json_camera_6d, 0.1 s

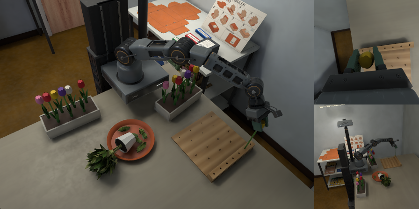R 461 95 998, 31 88 37, -79 46 -42, 33. Base. Camera 1058, 5 -64 -77
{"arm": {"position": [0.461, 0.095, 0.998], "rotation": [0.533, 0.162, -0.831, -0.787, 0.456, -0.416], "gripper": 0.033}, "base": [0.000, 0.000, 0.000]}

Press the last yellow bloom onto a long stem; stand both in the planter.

{"arm": {"position": [0.460, 0.090, 0.991], "rotation": [0.534, 0.165, -0.829, -0.787, 0.456, -0.416], "gripper": 0.020}, "base": [0.000, 0.000, 0.000]}
